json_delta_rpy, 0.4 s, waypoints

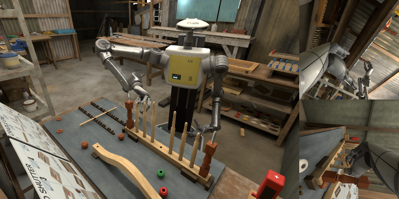R 584 -148 901, 85 0 -52, 9 98 16, 19, tips 16 33 134, 26 70 136, 7 68 135, -11 43 71. L 259 138 634, 31 -56 77, -84 22 50, 104, tips 9 10 133, 25 -112 135, 6 -113 135, -11 -113 131. Base. Camera 1268 164 1395, -82 -30 -49, -36 93 2

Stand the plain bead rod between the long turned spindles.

{"right": {"position": {"x": -11.9, "y": -123.4, "z": -21.9}, "rotation": {"roll": 9.5, "pitch": 24.8, "yaw": 1.7}, "grip": 0.18, "thumb": {"thumb_x": 0.2, "thumb_y": 0.1, "thumb_z": -0.1}, "index": {"index_x": -0.1, "index_y": -2.8, "index_z": -0.4}, "middle": {"middle_x": 0.0, "middle_y": 1.0, "middle_z": 0.0}, "ring": {"ring_x": 0.0, "ring_y": 1.0, "ring_z": 0.0}}, "left": {"position": {"x": 0.0, "y": -0.2, "z": 0.1}}}
